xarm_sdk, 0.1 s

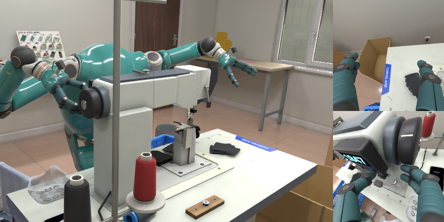R 520 -375 307, 64 55 -53, 48 -83 -28, 53, tips 0 -36 145, 12 34 147, -12 34 146. L 564 393 330, 80 25 -55, 11 -96 -27, 126, tips 0 75 145, 12 -74 147, -12 -74 147. Base. Camera 1416 -832 586, -71 64 -29, 65 76 6
right.set_servo_cartesian([519.6, -374.5, 307.4, -151.9, -52.9, 6.7])
right.set_gripper_position(360)
right.move_thumb(0.0, -36.1, 145.5)
right.move_index(11.5, 34.3, 146.6)
right.move_middle(-11.5, 34.4, 146.5)
left.set_servo_cartesian([563.6, 393.0, 330.4, -153.8, -52.2, -14.6])
left.set_gripper_position(850)
left.move_thumb(0.0, 75.1, 145.4)
left.move_index(11.5, -74.0, 146.6)
left.move_middle(-11.5, -74.0, 146.6)
base.move(0.0, 0.0, 0.0)

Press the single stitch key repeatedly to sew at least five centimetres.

right.set_servo_cartesian([518.4, -374.2, 307.4, -151.8, -52.9, 6.5])
right.move_thumb(0.0, -35.8, 145.5)
right.move_index(11.5, 34.8, 146.7)
right.move_middle(-11.5, 34.7, 146.5)
left.set_servo_cartesian([564.1, 392.8, 330.1, -153.8, -52.2, -14.6])
base.move(-0.1, 0.0, 0.0)
